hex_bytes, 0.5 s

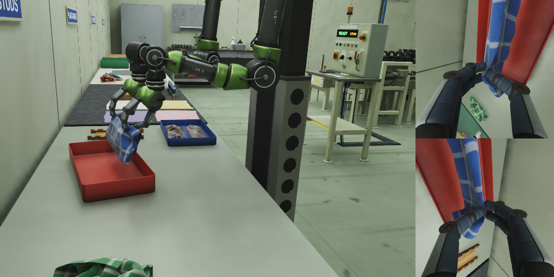R -321 303 1286, -58 77 -27, -70 -64 -32, 0, tips 0 -9 144, 12 7 147, -12 7 147. L -241 302 1116, -58 76 -28, 69 65 32, 0, tips 0 8 144, 12 -5 147, -12 -6 146. Base. Camera 1316, 1 29 96, 100 -4 0

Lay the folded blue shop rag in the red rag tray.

7FA6DB965800800800FFF800800800800800800800800800800927965800800800FFF800800800800800800800800800800800800
